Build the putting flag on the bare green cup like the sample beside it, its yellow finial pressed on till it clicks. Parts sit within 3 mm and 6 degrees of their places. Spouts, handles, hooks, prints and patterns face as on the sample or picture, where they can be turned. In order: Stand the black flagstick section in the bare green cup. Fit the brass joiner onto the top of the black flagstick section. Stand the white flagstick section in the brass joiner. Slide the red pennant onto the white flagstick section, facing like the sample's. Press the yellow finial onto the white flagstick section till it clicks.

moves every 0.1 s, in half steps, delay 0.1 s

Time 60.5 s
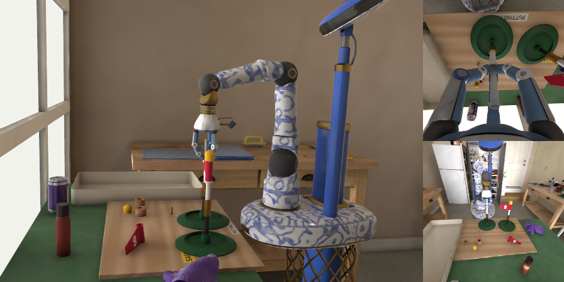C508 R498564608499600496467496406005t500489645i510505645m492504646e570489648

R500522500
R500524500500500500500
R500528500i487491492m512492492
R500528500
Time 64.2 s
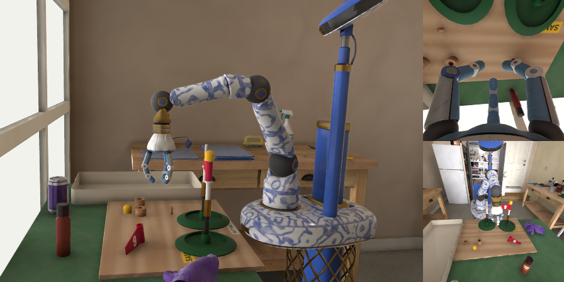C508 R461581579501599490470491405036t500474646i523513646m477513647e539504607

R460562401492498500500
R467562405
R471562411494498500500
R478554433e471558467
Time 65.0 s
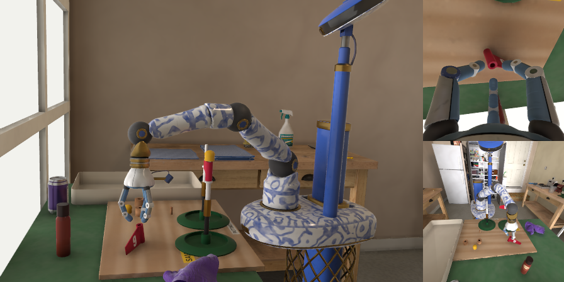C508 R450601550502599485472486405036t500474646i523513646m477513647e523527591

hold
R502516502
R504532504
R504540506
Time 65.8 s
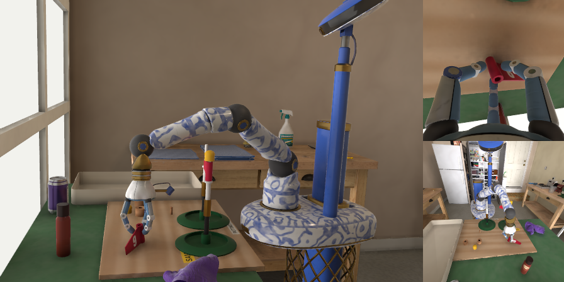C508 R451612552502599485472486405024t500481647i518510647m483510647e523528590

Rt500505500i491495500m505497500
Rt500502499i497498499m504498498
Rt500507496i491495494m510494494
Rt500512493i485492490m516491490
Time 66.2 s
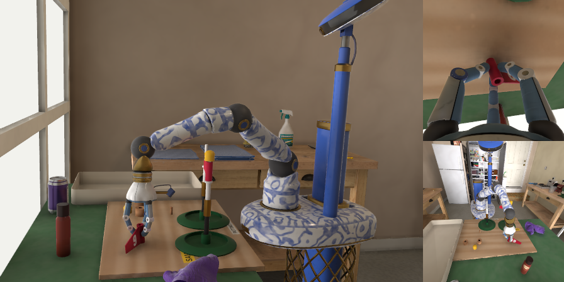C508 R452613552501599485472486405017t500483647i515508647m486508647e523528590

R498498500t500513493i484491490m517490490
R500492500m516491490
R500488500
R500490500i485490491
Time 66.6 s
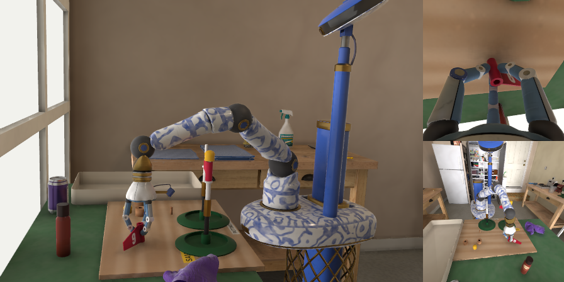C508 R452612552501599485472486405015t500485646i514509646m487507646e523528590

Rt500510495i488492493m513493493
Rt500508496i490493494m511495494
hold
R500494500
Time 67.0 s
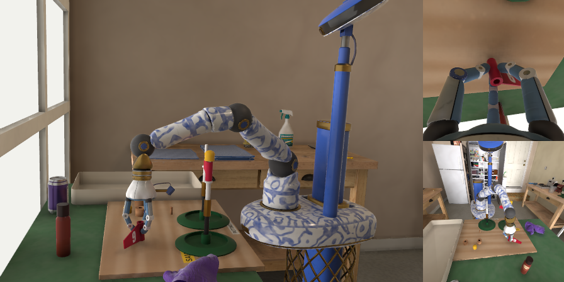C508 R451611552501599485472486405016t500484646i515508646m487507646e523527590

R502470502500506498500
R506444508500514498500
R515424515504532498500
R521418521508548496500e536468501
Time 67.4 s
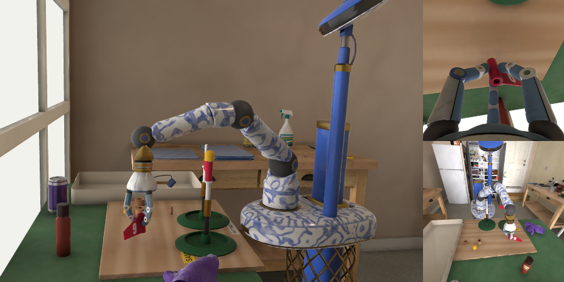C508 R453600553501599486460487409016t500484646i515508646m487507646e526523592

R525424527508558494500t500510496i489493494e538470499
R527434531508562494500t500511495i487492493m512493493
R529442533508564496500t500512494i485491492m514493492
R533446537510564496500t500513494i485490491m515492492
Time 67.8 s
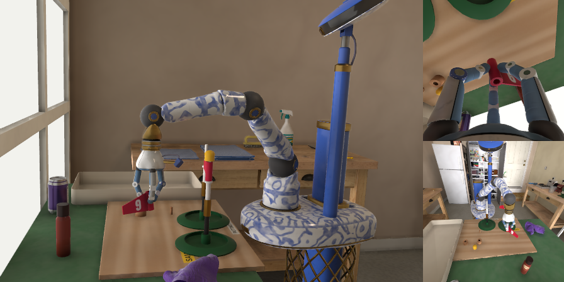C508 R458587559500600490428493431015t500484646i515508646m487507646e533517592

R535448539510562498500
R536450541508562498500
R538452543508562498500
R540454543508562500500
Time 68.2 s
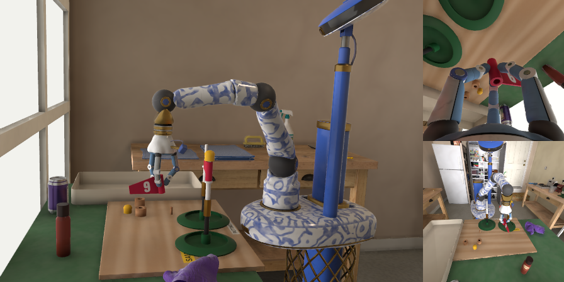C508 R466575569499600497403498476015t500485646i515508646m487507646e545508595

R540456543508564502500e548476506
R540456545508564502500
R540456543508562502500
R538456545508562504500
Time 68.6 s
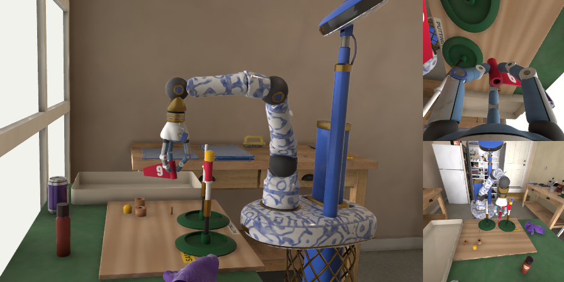C508 R474567578497600503402497518015t500485646i515508646m487507646e553504597

R540456545508562506500
R540456545508564506500
R540456545508564506500e542490508
R540456545506562508500e542492504
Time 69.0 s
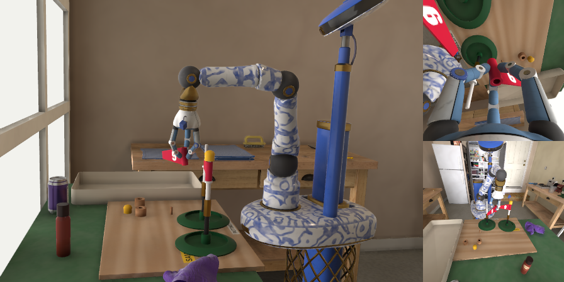C508 R482557588496600509421491561015t500485646i515508646m487507646e562499602

R540456543506562508500e542494504
R542456545506562508500
R544452550506558510500
R548450554506552510500
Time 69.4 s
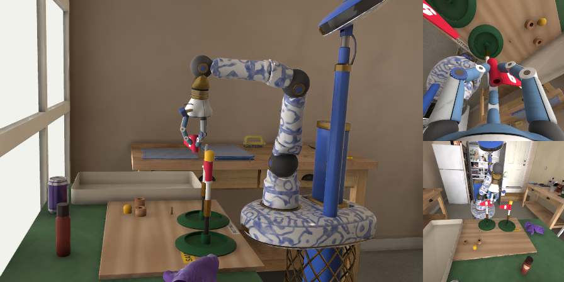C508 R491548598495599514457485589015t500485646i515508646m487507646e572497604

R544464546506534506500
R533480535504516502500
R517492519
hold
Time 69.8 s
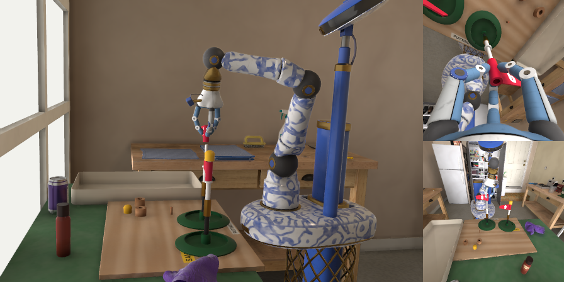C508 R499541607495598518478482596015t500485646i515508646m487507646e582498604

hold
hold
R500508502498502498500
R498514502498506496500
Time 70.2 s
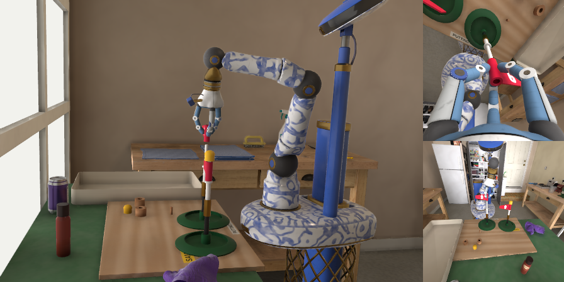C508 R499542608496598518478482596015t500485646i515508646m487507646e581498604

R496514502498504498500
R498510500
R502508500
R500508500
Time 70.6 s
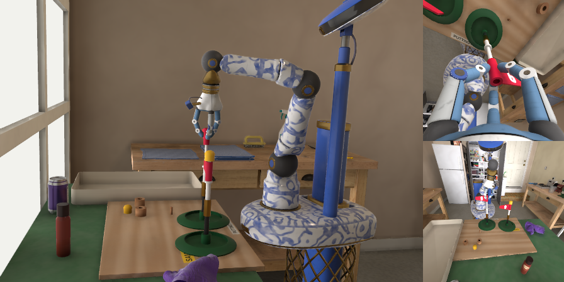C508 R499544608497599517480483596015t500485646i515508646m488507646e580498604

hold
hold
hold
R500516500
R500534500
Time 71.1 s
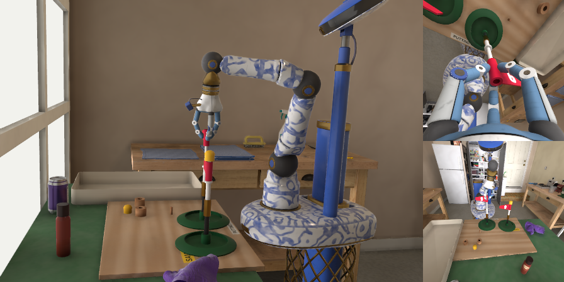C508 R499546608497599517480483596015t500485646i515508646m488507646e581498603

R500542500t501513493m514493492
R500544500
R500544500
R500542500t500510495i488492493m510494494
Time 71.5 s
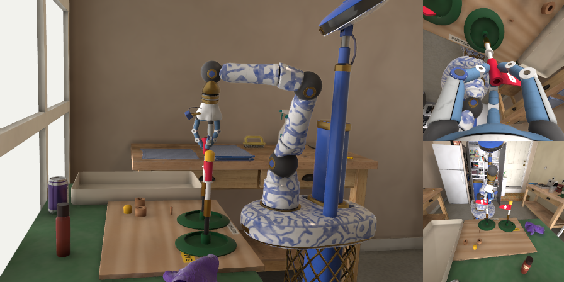C508 R499555608497599517480483596015t500485646i515508646m488508646e582499601

R500540500t500503498i496497498m504498498
R500534500t500499500i501500500m499500500
R500520500t500499500i501501500m499501500
Rt500498500i501501500m499501500
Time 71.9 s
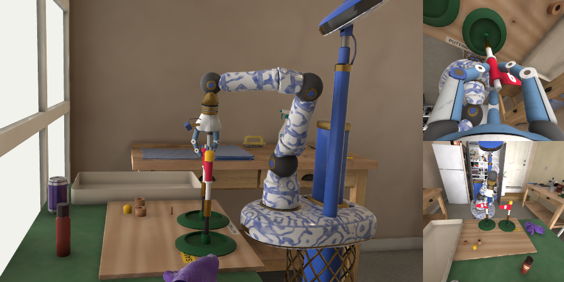C508 R499563608497599517480483596018t500483646i516509646m486508646e582500600

R498500500t500498500i502501500m498501500
Rt500494500i505503500m494503500
R498500498t500489500i510506500m489506500
Rt500489500m489506500
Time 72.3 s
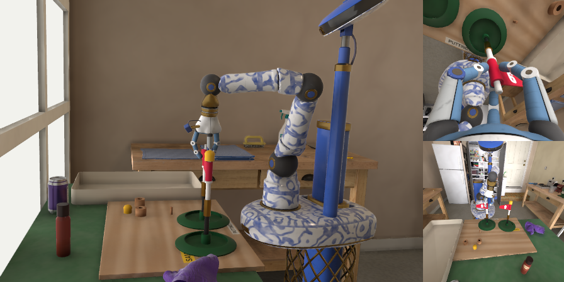C508 R498564608497599517480483596023t500481646i518510646m484509646e582500600

hold
hold
hold
hold
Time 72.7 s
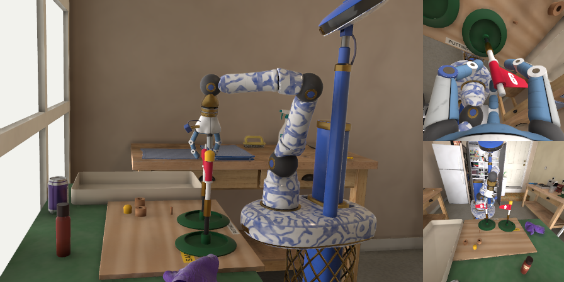C508 R498564607497599517480483596045t500470646i527515647m474515647e582500600

R500470500t500499500e498494510
R496440500e495490518
R480422505500490498500
R458422510498476496500
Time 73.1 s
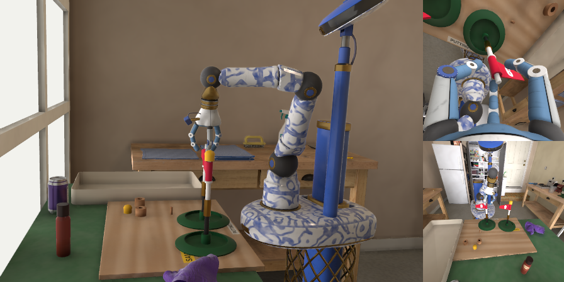C508 R498555607496599517479483596046t500469646i527515647m473515647e581499602

R434466514498460492500
R421516517498446490500
R416546515496440490500
R422558515496438490500e428510497
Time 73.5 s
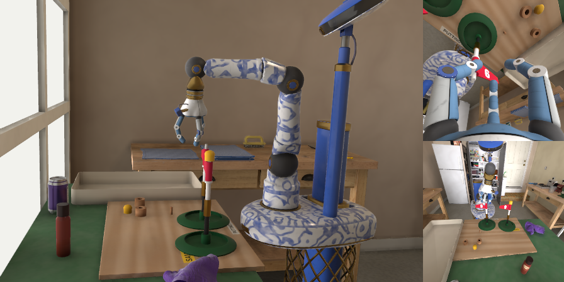C508 R483551610498599514448487585046t500469646i527516647m473515647e568495610

R428562515496436492500e431518484
R428566515494436494500e431522486
R428566515494438494500e432526488
R428566515494438494500
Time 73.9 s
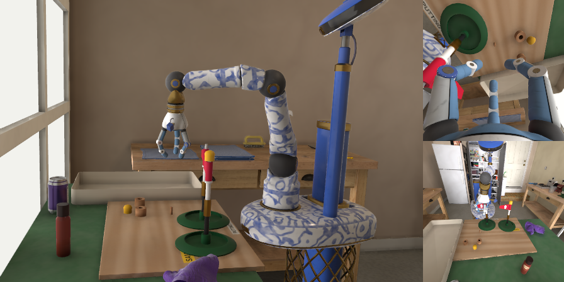C508 R468565613499600510415494553046t500469646i527516647m473515647e552499608

R428566515494438496500
R428566515494436496500
R430566515494436496500
R430568515494436498500
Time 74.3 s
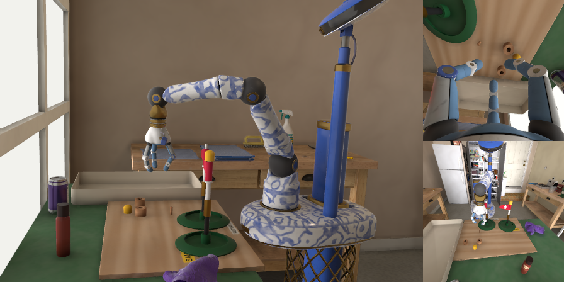C508 R451580616500600505400500503046t500469646i527516647m473515647e531508608

R430568515494438498500
R430568515494438498500
R428572515494444500500e427558519
R430572515494452500500e431564519
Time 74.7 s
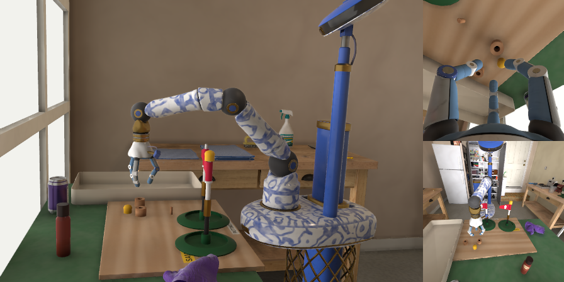C508 R438593618500600502407501464046t500469646i527516647m473515647e519515611

R446564512496470500500
R464550507498486502500
R484528503
hold
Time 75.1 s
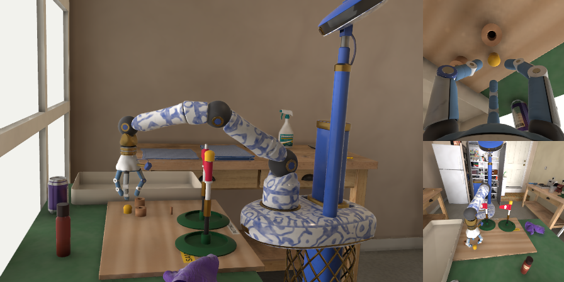C508 R427605620500600500415500447046t500469646i527516647m473515647e507528614

hold
R500500500
R500504500
R500524500
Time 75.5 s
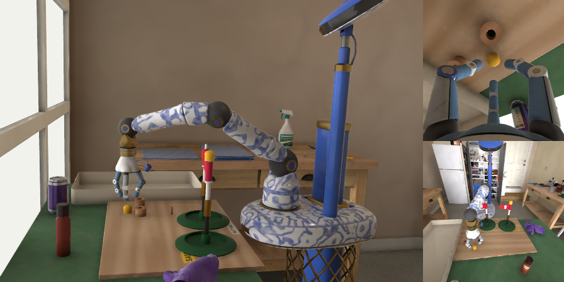C508 R427605620500600500415499447046t500469646i527516647m473515647e507528614

R502544500t500502500i498499500m502499500
R500550502t500508500i493496500m507496500
R502542500t500511500i490494500m510494500
R502522500t500511500i490494500m510494500
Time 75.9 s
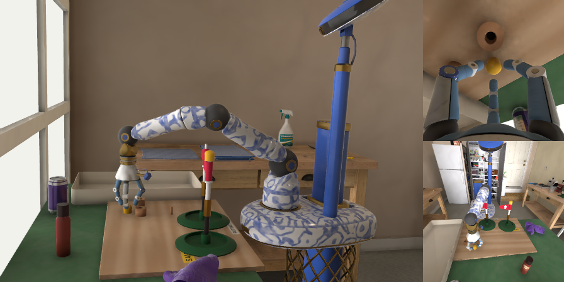C508 R427614620500600500415500447038t500473646i524514647m477514647e506530613

Rt500502500i496498499m503498499
Rt500509496i488493493m512493493
R500502500t500517491i477487485m523486485
Rt500523487i472484480m529483480
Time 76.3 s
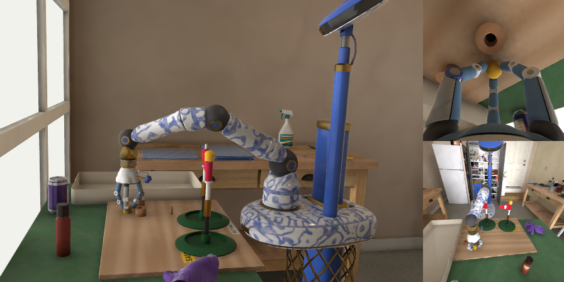C508 R427616620500600499415499447026t500479646i518510646m482510646e505531613

Ri473484482
hold
Rt500520489i474485483m527485482
R500496502t500516492i478487488m522487487
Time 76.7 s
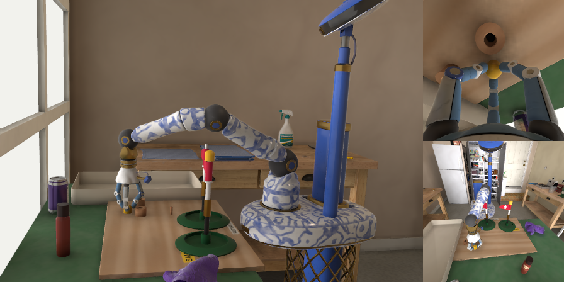C508 R427616620500600500415499447024t500480645i518510645m482510645e505531613

R504472500t500512494i483490491m517490490
R510442500500498500500t500508497i488493495m512493494
R530418495500494500500t500504498i493496497m507495497
R552404492500490500500
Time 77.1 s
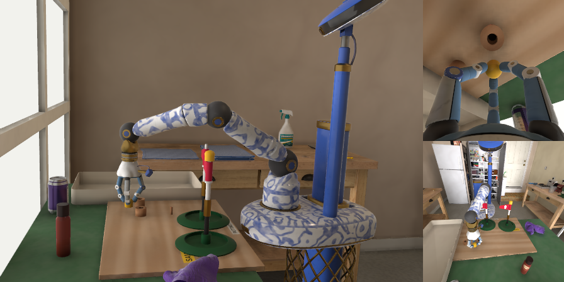C508 R430605620499600500416499446026t500479646i518510646m482510646e510524614

R570402489500488500500t500506498m507496497e572424493
R580406489500486498500e582426497
R588412487500484498500
R592416487500484498500
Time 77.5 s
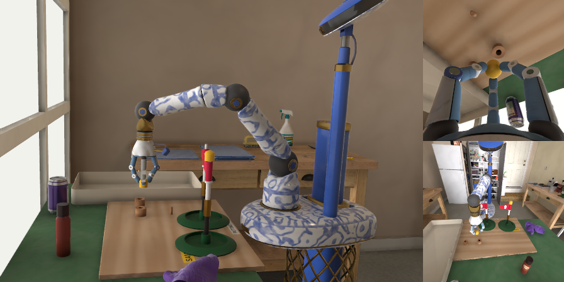C508 R447585617499600499422499437027t500478646i518510646m481510646e527507614

R594418487500486498500
R594420485502486498500
R596420485502484498500
R596420487502484498500
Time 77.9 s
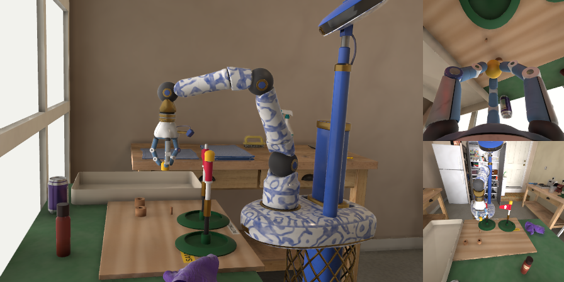C508 R465570615498600500429499430027t500478646i518510646m481510646e543497619

R596420487500486498500
R594422487500486498500
R592424485500486498500
R586432487502490498500
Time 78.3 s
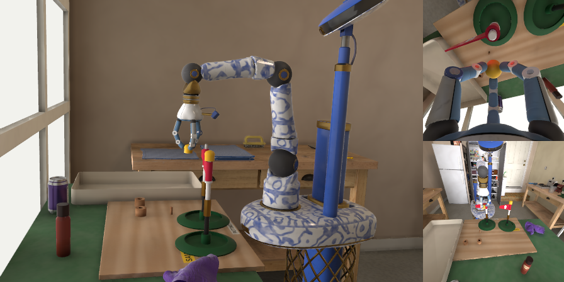C508 R487551612498600499438498422027t500478646i518510646m481510646e565489639

R568452490502494498500
R548474492
R526490495
hold
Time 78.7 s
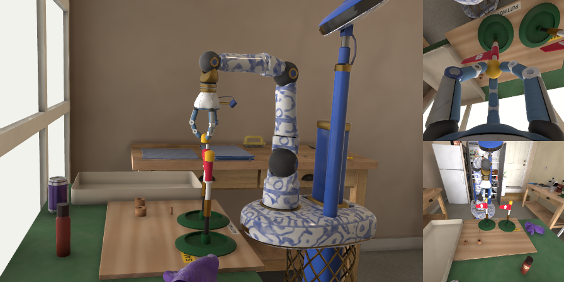C508 R498544610498600500440499420027t500478646i518510646m481510646e571489648

hold
hold
hold
R500504500500500498500
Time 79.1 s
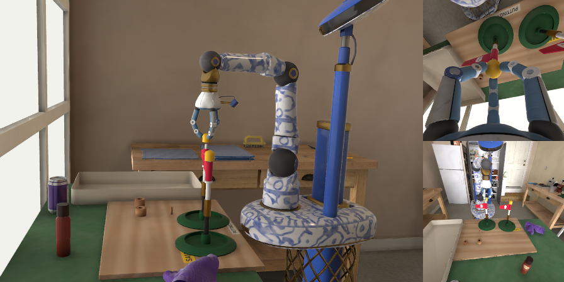C508 R499544610499600500440499420027t500478646i518510646m481510646e571489648

R498510498502500496500
R498510498
R500508500
R502508502
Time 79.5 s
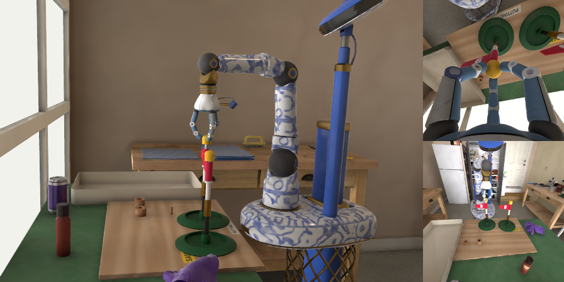C508 R498546610500600501440501420027t500478646i518510646m481510646e570489647

R500508500
hold
R500502500
hold
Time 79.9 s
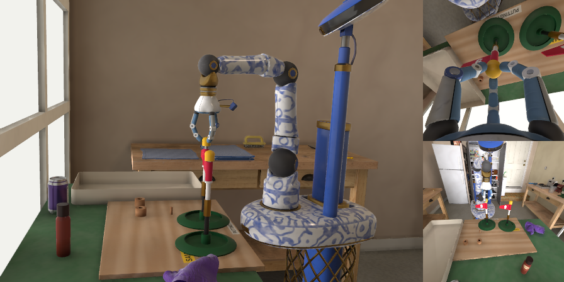C508 R498547610500600501440501420027t500478646i518510646m481510646e570489647

Rt500507497i494495497m507495497
hold
R498502496
R498506492
R500510492
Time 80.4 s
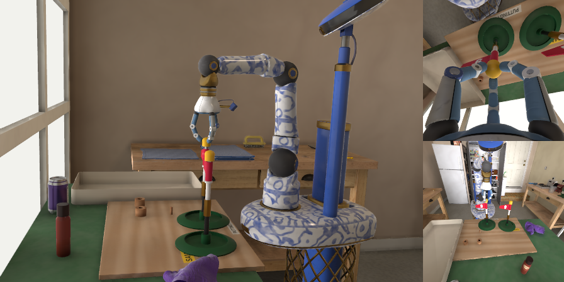C508 R498548609500600501440501420027t500479646i519510646m481510646e570489647

R500510494
R500510496
R500514496
R500518498t500508497i492495497m509494496
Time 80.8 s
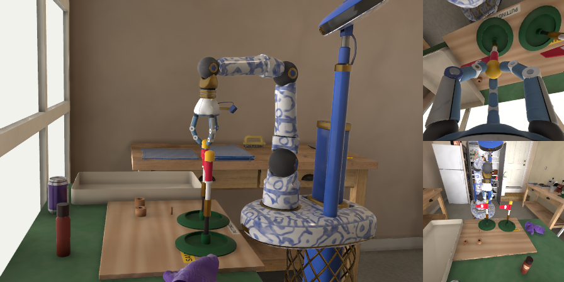C508 R498550608500600501440501420027t500478646i519510646m481510646e570489646

R498520498t500509496i491495496
R498522498i490494496m511493495
R498524500i487493494m513493494
R500514500t500509497i487494494m514492493
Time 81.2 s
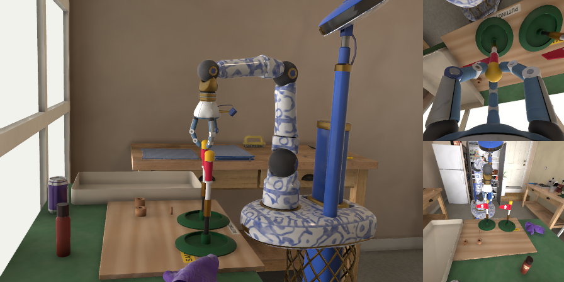C508 R498553608500600501440501420024t500480644i518509645m482510645e569489645

Rt500509497i486494494m514492493
R500510500i485494494m515492493
Rt500510496i484494493m516492492
Rt500511495i483493492m517491491
R498506500t500512495i482492492m518491491
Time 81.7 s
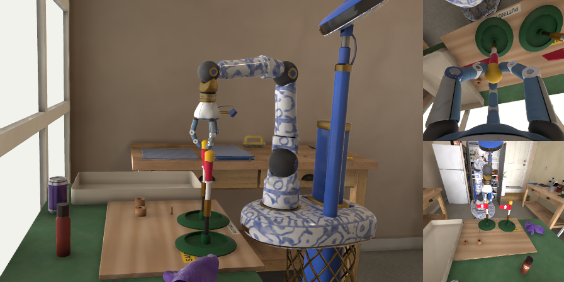C508 R498553608500600501440501420023t500481645i517509644m482509645e569489645

R498504500t500509496i486494494m514493493
R500502500t500503499i495498498m505497498
R500500500t500499500i501500500m499500500
Rt500499500i501501500m499501500
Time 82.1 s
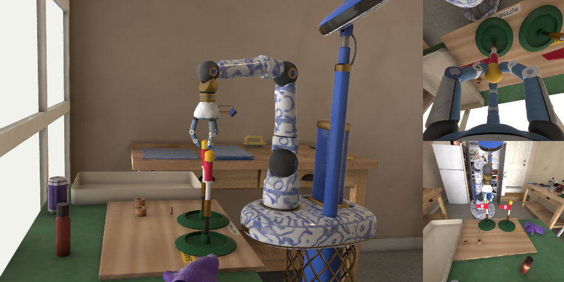C508 R498552607500600501440501420024t500480645i518509645m482510645e569489645

Rt500498500i501501500m499501500
Rt500498500i502501500m499501500
R500500502t500493500i505503500m495503500
Rt500490501i509506501m491505501
Rt500491501m492505501
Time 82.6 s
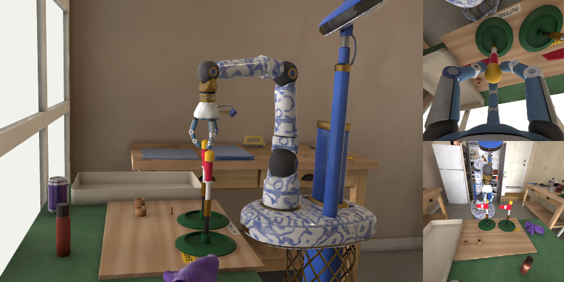C508 R498553608500600501440501420031t500477645i521510645m479511645e569489645

Rt500494501i506505501
Rt500497501i503503501m497502501
hold
R500500500500496500500t500499500m499501500
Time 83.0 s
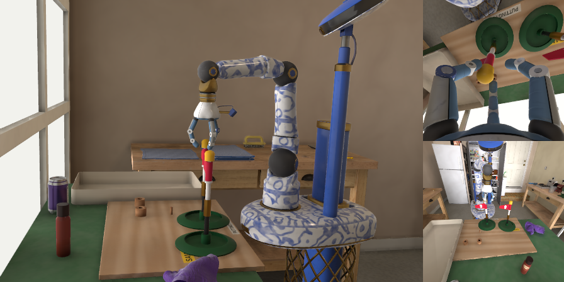C508 R498553608500600501440501420050t500467646i529516646m471516646e569489645

R500496504500474500500t500499500
R500494508498450500500
R500494510498440500500
R500494510498438500500t500502500i498499500m502499500
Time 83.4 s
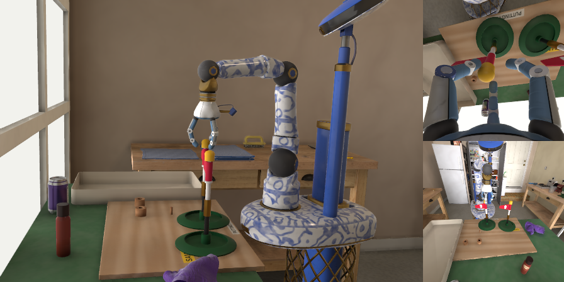C508 R498552609500600500461500408051t500466646i529517646m471517646e570489647

R500494508498438500500t500505500i496498500m504498500
R500494508500442500500e499502514
R500496502500464500500t500505500i496498500m504498500
R502498494t500505500i496498500m504498500
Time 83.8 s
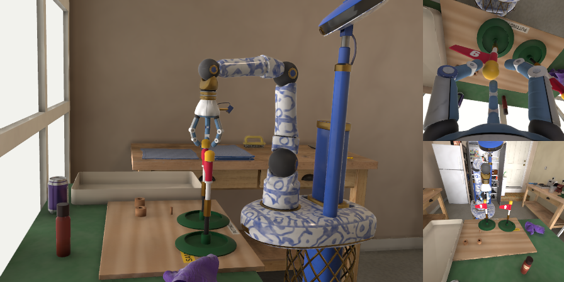C508 R498551610500600500500500400045t500470646i526515646m473515646e570489649

R503500482i496498500m504498500
R505500472t500501500i499499500m501500500
R507500466t500506498i492495497m508495497
R507500466t500501500i499499500m501499500
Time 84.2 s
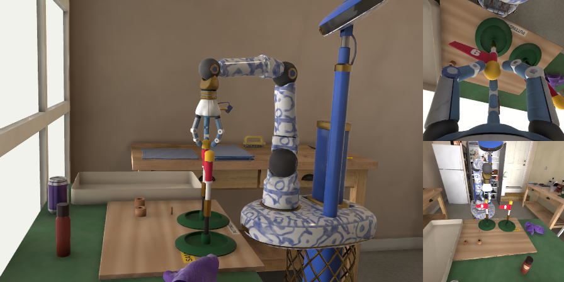C508 R499551607500600500505500400036t500475646i522513646m477513646e569489648

R503498480t500505498i494496498m506497498
R500498496t500509497i490494496m511494496
R498500510t500511495i487492493m514492493
R495500518t500507497i492496496m508495496
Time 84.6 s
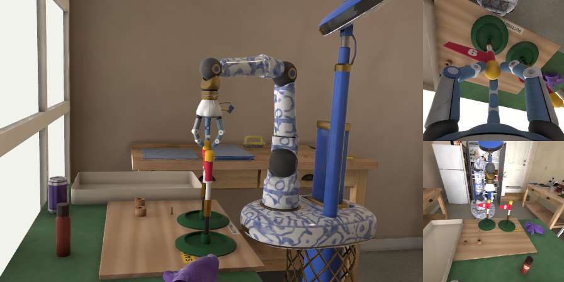C508 R500550603500600500505500400027t500478645i518510645m481511645e569489646

R495500520t500503499i497499499m503497499
R495498518t500502500i498500500m502498500
R497498514t500501500i499500500m501499500
R498500508t500500499i500499500m501500500
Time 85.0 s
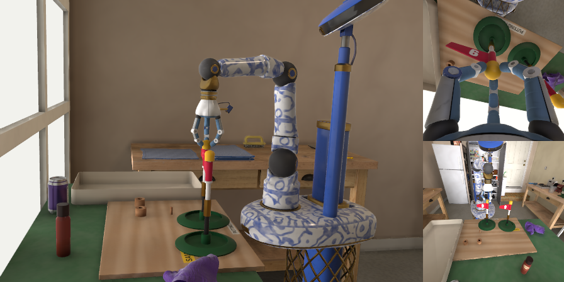C508 R499550607500600499505499400029t500477646i518511645m480511646e569489647

Rt500500499i501500499m500501499
Rt500499499m499501499
R498500500t500498500i502501500m498501500
Rt500494500i506504501m495503500
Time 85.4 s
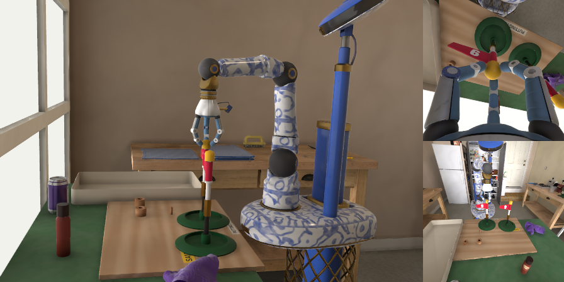C508 R498550607500600499505499400031t500476645i520511644m480512645e569489647

R500500500t500493501i508505502m493504501
Rt500494501
Rm496502501
Rt500498500
